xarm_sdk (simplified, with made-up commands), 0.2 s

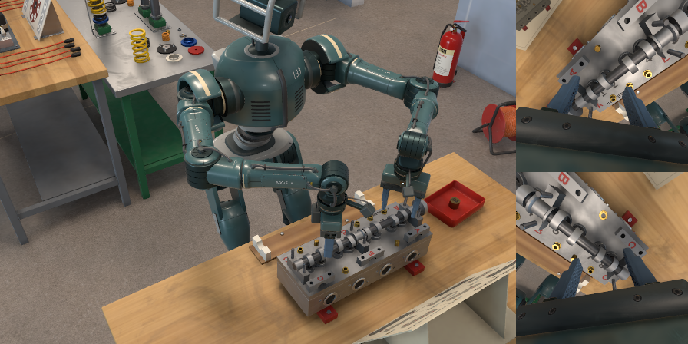R 537 -112 200, 0 1 -100, 82 -58 -1, 64. L 538 117 201, 0 0 -100, -82 -58 0, 66. Base. Camera 1218 -687 1162, -67 37 -64, 50 87 -2
right.set_servo_cartesian([537.3, -112.3, 200.3, -179.6, -0.1, 54.8])
right.set_gripper_position(493)
left.set_servo_cartesian([538.1, 116.7, 201.1, 180.0, 0.2, -54.7])
left.set_gripper_position(514)
base.move(0.0, 0.0, 0.0)

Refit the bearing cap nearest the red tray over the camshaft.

right.set_servo_cartesian([555.6, -132.8, 199.9, -179.6, 0.1, 29.1])
right.set_gripper_position(698)
left.set_servo_cartesian([555.6, 138.3, 200.8, 180.0, 0.2, -29.1])
left.set_gripper_position(695)
